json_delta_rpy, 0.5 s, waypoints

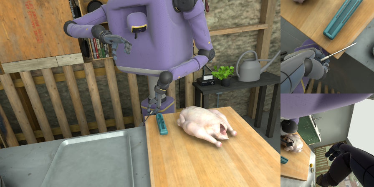R 369 87 1288, 46 50 -73, -31 86 40, 55, tips 17 5 105, 26 76 106, 7 76 106. L 267 114 967, 47 -78 -42, 22 -35 91, 8, tips 22 -56 93, 26 -79 107, 7 -79 107. Camera 967 707 1448, -69 -61 -39, -62 77 -11

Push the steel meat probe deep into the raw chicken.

{"right": {"position": {"x": 0.0, "y": 0.0, "z": 0.3}, "rotation": {"roll": 0.0, "pitch": -0.1, "yaw": 0.5}, "thumb": {"thumb_x": 0.2, "thumb_y": 0.4, "thumb_z": -0.3}, "index": {"index_x": 0.0, "index_y": 0.4, "index_z": -0.3}, "middle": {"middle_x": 0.0, "middle_y": 0.6, "middle_z": 0.2}}, "left": {"position": {"x": 0.8, "y": -0.8, "z": 0.3}, "grip": 0.13, "thumb": {"thumb_x": 0.3, "thumb_y": 0.1, "thumb_z": 0.3}, "index": {"index_x": 0.0, "index_y": -2.8, "index_z": -1.1}, "middle": {"middle_x": 0.0, "middle_y": -2.8, "middle_z": -1.1}}}
